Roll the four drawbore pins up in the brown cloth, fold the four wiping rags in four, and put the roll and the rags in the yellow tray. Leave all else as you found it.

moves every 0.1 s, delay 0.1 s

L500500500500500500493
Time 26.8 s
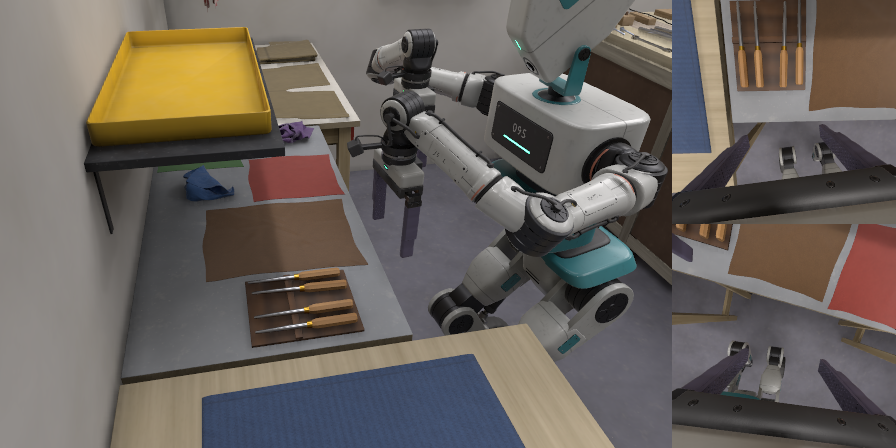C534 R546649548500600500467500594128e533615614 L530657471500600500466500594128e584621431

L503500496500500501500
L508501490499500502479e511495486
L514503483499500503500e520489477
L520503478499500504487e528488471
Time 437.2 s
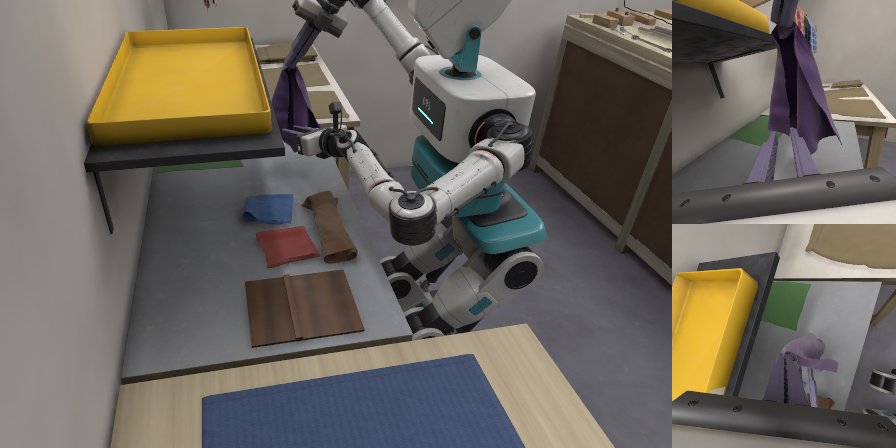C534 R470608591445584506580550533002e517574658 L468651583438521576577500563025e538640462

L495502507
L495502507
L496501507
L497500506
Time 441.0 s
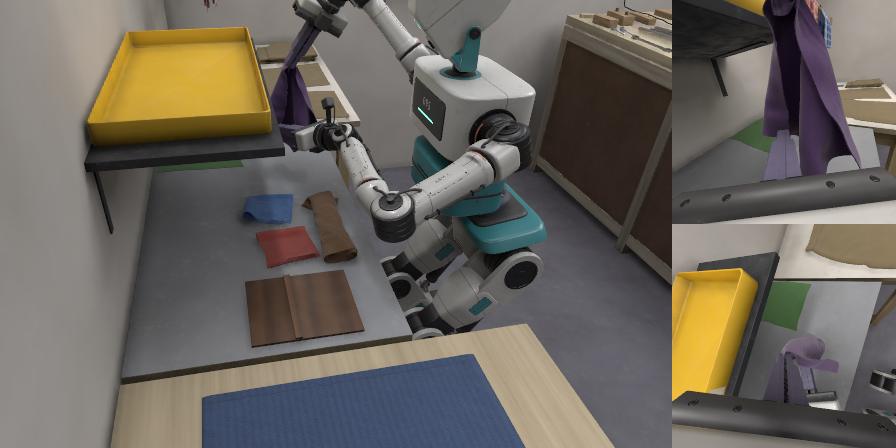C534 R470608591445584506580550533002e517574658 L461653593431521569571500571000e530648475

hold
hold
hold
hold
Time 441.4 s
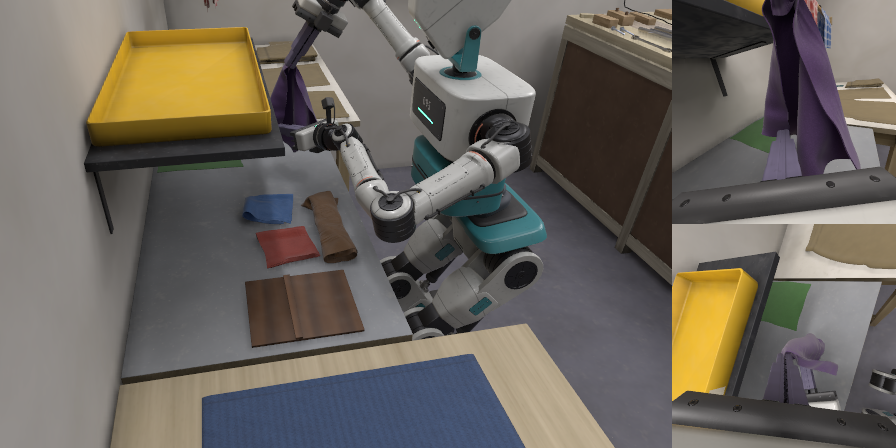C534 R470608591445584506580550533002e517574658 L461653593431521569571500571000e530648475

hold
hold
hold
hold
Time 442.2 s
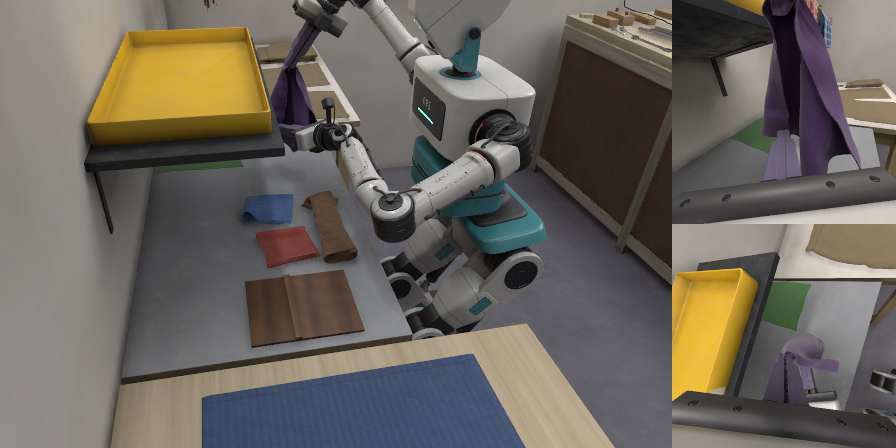C534 R470608591445584506580550533002e517574658 L461653593431521569571500571000e530648475

L502500498500499500522
L503499498
L503499498
R500500500500501500500 L503499498500499500500e501499498
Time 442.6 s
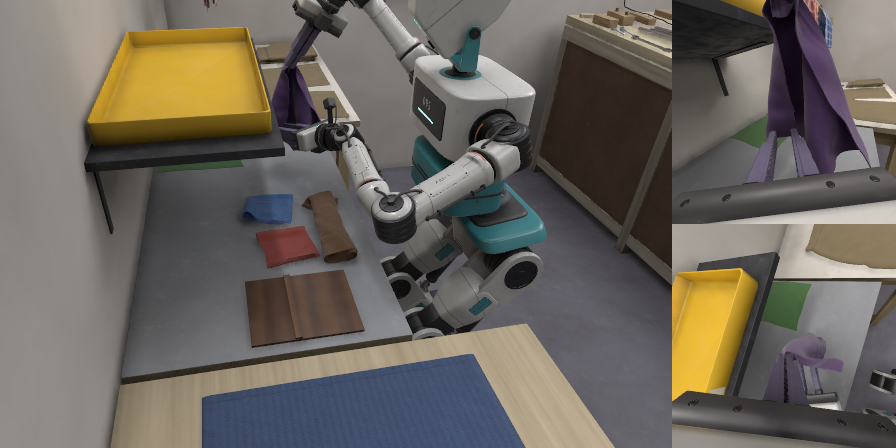C534 R470608591445584506580550533002e517574658 L462653592430521569570500571026e531648475

R500500500500502500500 L503499496500498500500e501501499
R500500500500502500500 L503499496500497500500e501504500
R500500500500502500500 L502499497500496500500e501506501
R500500500500504500500 L502500498500495500500e500506505
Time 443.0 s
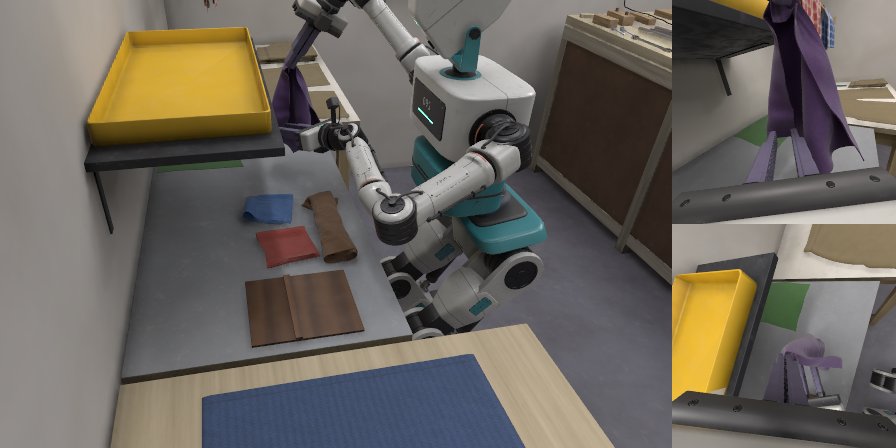C534 R470608591446584507581550531002e517573657 L463652591429521567568500573026e531649474

R500500500500506500500 L502500499500494500500e499508507
R500500500500507500500 L501500500500494500500
R500500500500506500500e506493493 L500500500500494500500
R500500500500506500500 L501500500500493500500
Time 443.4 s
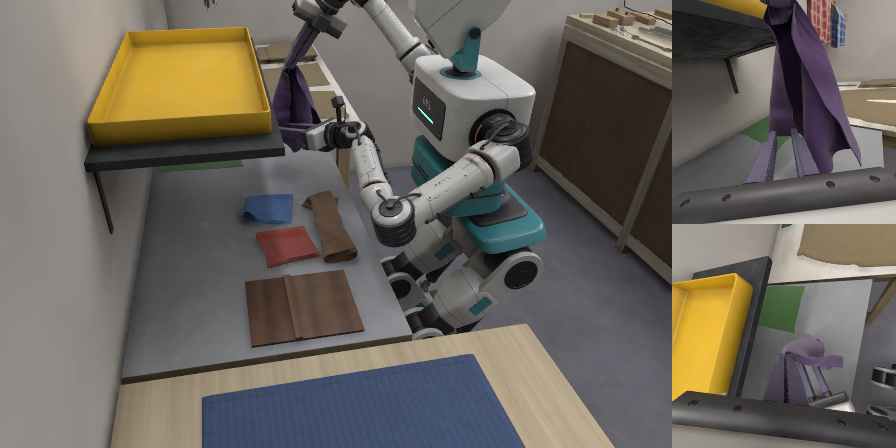C534 R470608591446584511583550525002e517572654 L464652590423521561562500578026e531652477

R501499500500506500500e506491493 L501500500500493500500
R500500500500507500500 L500500500500494500500
R500500500500507500500 L500500501500494500500
R500500500500506500500 L500501502500493500500
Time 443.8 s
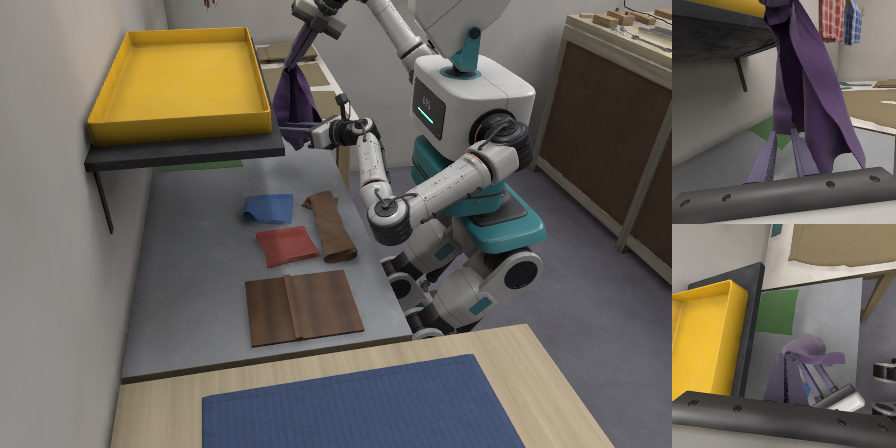C534 R470608591448584516585550517002e520568651 L464652590418521553554500584026e530655482

R500500500500506500500 L500501502500494500500
L500500501500496501500
hold
L500500501500500500500
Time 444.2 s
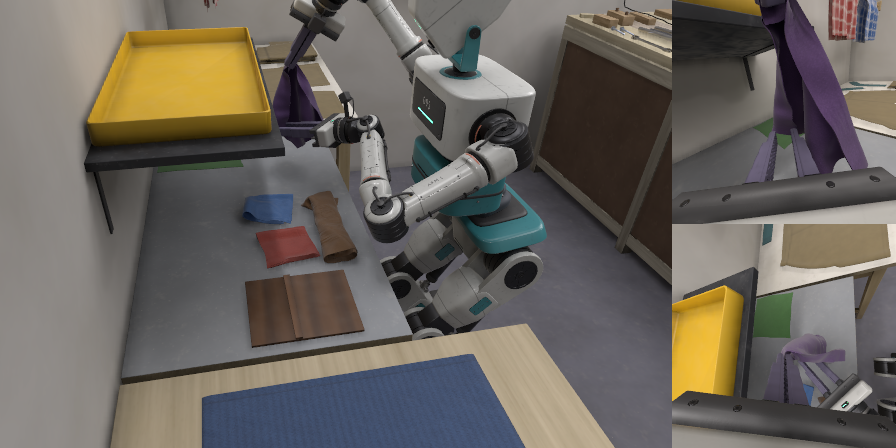C534 R470608591449584521586550510002e520568648 L464652591414521546547500588026e528657487

hold
hold
hold
hold
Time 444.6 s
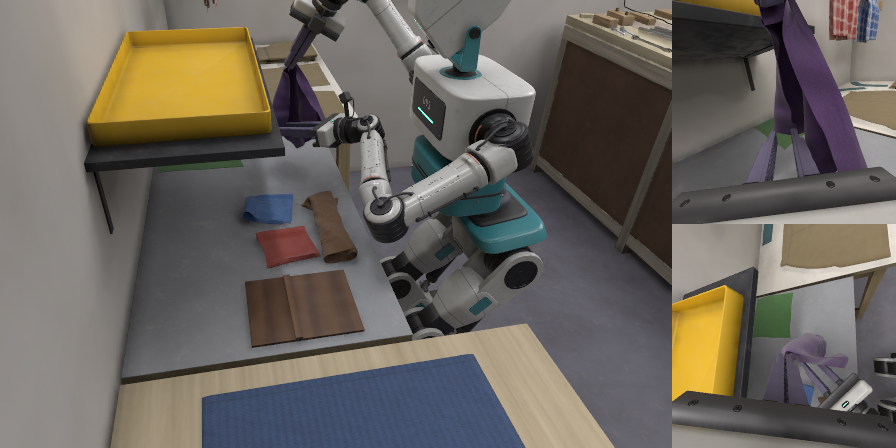C534 R470608591449584521586550510002e520568648 L464652591413521546547500588026e528657487

hold
hold
hold
hold
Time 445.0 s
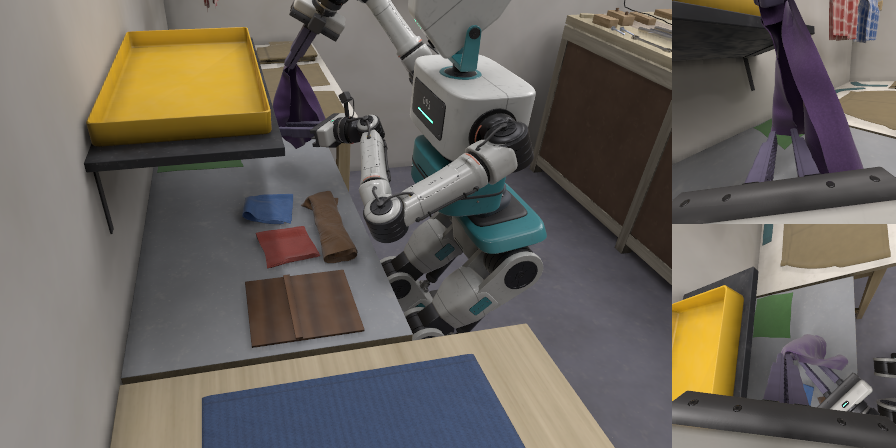C534 R470608591449584521586550510002e520568648 L464652591414521546547500588026e528657487

hold
hold
hold
hold
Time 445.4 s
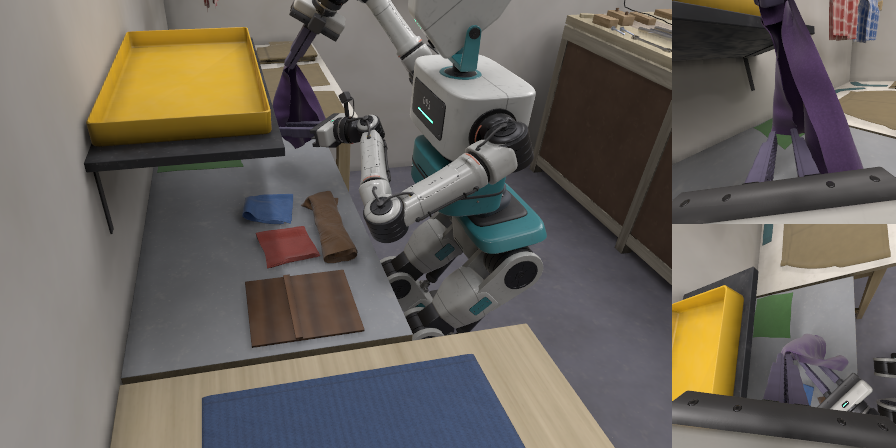C534 R470608591449584521586550510002e520568648 L464652591414521546547500588026e528657487

hold
hold
hold
L503499499500499500503
L505499498e499498500
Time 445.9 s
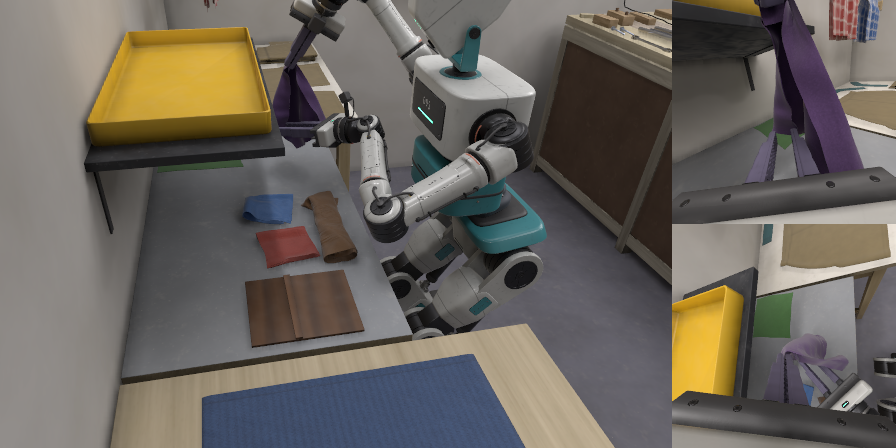C534 R470608591449584521586550510002e520568648 L464652591414521546547500588026e528657487

L505499498500499500500e499498501
L504499498500498500504e499499502
L505498499
L505499499500498500500
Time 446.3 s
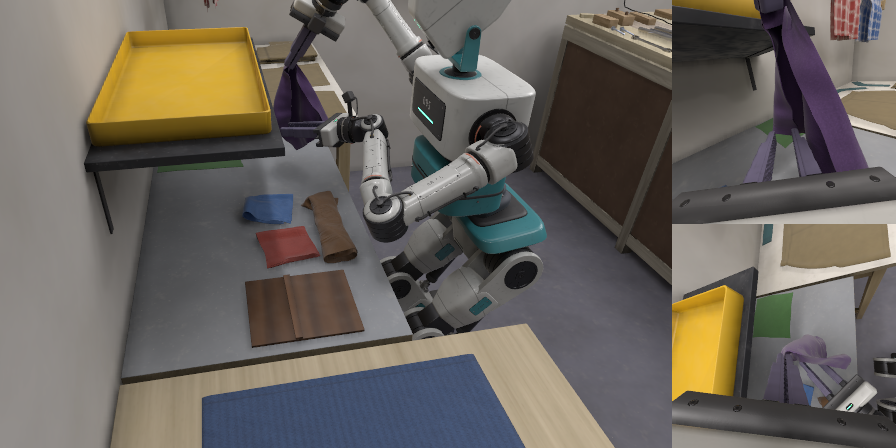C534 R470608591449584521586550510002e520568648 L466652590413521544545500589030e528657488

L503500499
L501500500
hold
hold
